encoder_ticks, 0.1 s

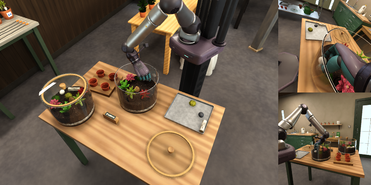R joints -15 50 -38 106 -115 -77 43, 418 19 115, -26 4 -97, 14 99 0, 17, tips 15 23 124, 15 66 125, 6 44 67, -10 41 59, -22 41 54. Torso joints 785. Base. Camera 924 678 930, -36 -55 -75, -81 59 -4
1878,2615,1621,3251,735,1170,2540,17,15,23,124,15,66,125,6,44,67,-10,41,59,-22,41,54,785,0,0,2048

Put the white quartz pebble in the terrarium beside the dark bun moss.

1883,2628,1628,3252,747,1179,2533,2,15,27,124,15,63,125,6,44,66,-10,41,60,-21,41,53,785,0,0,2048
